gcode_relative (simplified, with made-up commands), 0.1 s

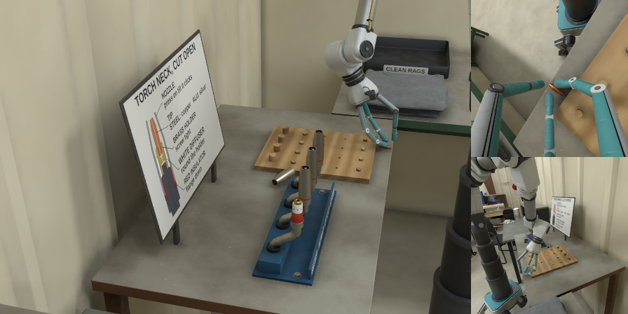R 36 -423 28, -44 25 -86, 75 -42 -51, 21, tips 0 -17 199, 14 8 199, -14 8 199. Base. Camera 831 1052 869, -20 -86 -48, -97 24 -2

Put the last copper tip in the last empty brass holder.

G91 G1 X0.4 Y0.2 Z-0.9 A0.0 B0.0 C0.0 S21.3
